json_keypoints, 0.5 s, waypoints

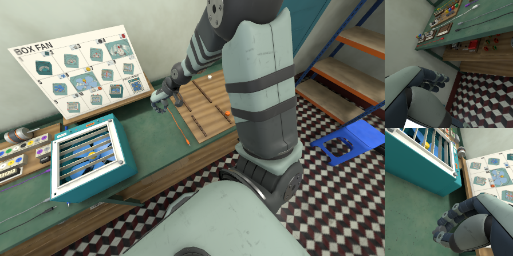R 488 -166 197, 1 1 -100, 65 76 1, 8, tips 13 29 105, 20 49 106, 6 50 106, -8 35 49. L 138 583 173, 0 1 -100, -63 -78 -1, 81, tips 13 10 103, 18 -89 104, 3 -89 105, -11 -90 102. Base. Head -37 57. Camera 103 -50 639, 44 -32 -84, -60 -80 -1
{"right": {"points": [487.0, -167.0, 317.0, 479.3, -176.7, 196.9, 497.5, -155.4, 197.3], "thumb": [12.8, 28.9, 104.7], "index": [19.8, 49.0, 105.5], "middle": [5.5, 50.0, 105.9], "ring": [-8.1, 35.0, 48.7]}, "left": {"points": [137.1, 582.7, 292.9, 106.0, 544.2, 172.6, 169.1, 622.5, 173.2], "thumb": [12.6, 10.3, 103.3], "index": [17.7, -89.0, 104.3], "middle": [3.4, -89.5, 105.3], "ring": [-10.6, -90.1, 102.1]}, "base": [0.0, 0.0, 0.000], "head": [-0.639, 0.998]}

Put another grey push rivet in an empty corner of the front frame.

{"right": {"points": [492.9, -156.4, 315.8, 487.0, -164.2, 195.8, 500.0, -149.0, 195.8], "thumb": [13.0, 37.6, 102.0], "index": [19.0, 45.1, 104.4], "middle": [5.3, 45.3, 103.8], "ring": [-8.1, 35.0, 48.6]}, "left": {"points": [142.8, 592.8, 286.5, 111.0, 553.1, 166.7, 174.2, 631.4, 166.3]}, "base": [57.6, 88.7, 0.185]}
